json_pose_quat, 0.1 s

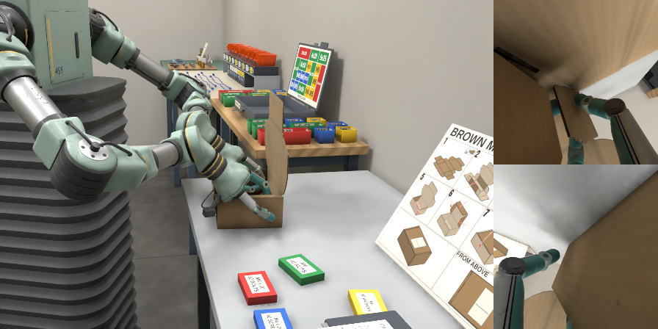R 593 -48 41, 71 24 -66, -28 96 4, 13, tips 0 -34 147, 5 -1 140, -5 -1 139. L 544 150 27, 69 21 -70, -27 96 3, 0, tips 0 7 145, -1 -6 143, -9 -5 146. Base. Camera 704 -1127 478, -14 95 -29, 99 15 2
{"right": {"position": [0.593, -0.048, 0.041], "rotation": [0.404, -0.118, 0.904, 0.077], "gripper": 0.013, "thumb": [0.000, -0.034, 0.147], "index": [0.005, -0.001, 0.140], "middle": [-0.005, -0.001, 0.139]}, "left": {"position": [0.544, 0.150, 0.027], "rotation": [0.384, -0.122, 0.913, 0.065], "gripper": 0.000, "thumb": [0.000, 0.007, 0.145], "index": [-0.001, -0.006, 0.143], "middle": [-0.009, -0.005, 0.146]}, "base": [0.000, 0.000, 0.000]}

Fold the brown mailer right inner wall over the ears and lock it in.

{"right": {"position": [0.595, -0.054, 0.018], "rotation": [0.424, -0.107, 0.896, 0.070], "gripper": 0.028, "index": [-0.015, -0.009, 0.123], "middle": [0.013, -0.007, 0.125]}, "left": {"position": [0.542, 0.152, 0.020], "rotation": [0.379, -0.124, 0.915, 0.068], "gripper": 0.032, "thumb": [0.000, -0.018, 0.128], "index": [-0.024, 0.014, 0.119], "middle": [0.024, 0.014, 0.117]}}
